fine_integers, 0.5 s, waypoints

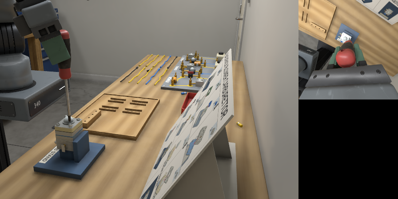R 409 -295 1093, 26 18 -95, 57 -82 0, 33. Base. Camera 707 -832 1221, -18 92 -36, 98 20 1
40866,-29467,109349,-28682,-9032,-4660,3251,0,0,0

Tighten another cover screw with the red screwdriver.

41634,-30016,108898,-22000,-19027,-3653,0,5,-1,3
